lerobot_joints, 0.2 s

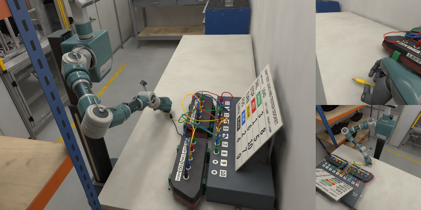R joints 67 49 -100 122 52 -30 60, 377 38 22, -32 43 -85, 81 58 -1, 11, tips 17 28 106, 17 66 108, 7 44 74, -10 40 66, -21 39 60. Torso joints 713. Base. Camera 731 -1020 788, -28 79 -55, 96 27 -10
{"j1.pos": 67.1, "j2.pos": 49.4, "j3.pos": -99.9, "j4.pos": 122.2, "j5.pos": 52.3, "j6.pos": -29.7, "j7.pos": 59.7, "grip.pos": 12, "thumb_x.pos": 17.1, "thumb_y.pos": 28.5, "thumb_z.pos": 106.1, "index_x.pos": 17.4, "index_y.pos": 65.7, "index_z.pos": 107.5, "middle_x.pos": 6.5, "middle_y.pos": 43.6, "middle_z.pos": 73.7, "ring_x.pos": -9.7, "ring_y.pos": 40.1, "ring_z.pos": 66.0, "little_x.pos": -21.0, "little_y.pos": 38.9, "little_z.pos": 59.5, "t1.pos": 713.5, "forward.pos": 0.0, "left.pos": 0.0, "turn_left.pos": 0.0}

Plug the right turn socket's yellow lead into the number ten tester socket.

{"j1.pos": 64.6, "j2.pos": 47.7, "j3.pos": -99.1, "j4.pos": 121.8, "j5.pos": 49.1, "j6.pos": -30.4, "j7.pos": 61.4, "grip.pos": 9, "thumb_x.pos": 17.6, "thumb_y.pos": 31.0, "thumb_z.pos": 105.6, "index_x.pos": 17.9, "index_y.pos": 63.2, "index_z.pos": 107.0, "middle_x.pos": 6.5, "middle_y.pos": 43.7, "middle_z.pos": 73.8, "ring_x.pos": -9.8, "ring_y.pos": 40.3, "ring_z.pos": 65.6, "little_x.pos": -20.8, "little_y.pos": 38.9, "little_z.pos": 59.5, "t1.pos": 713.4, "forward.pos": 0.0, "left.pos": 0.0, "turn_left.pos": 0.0}
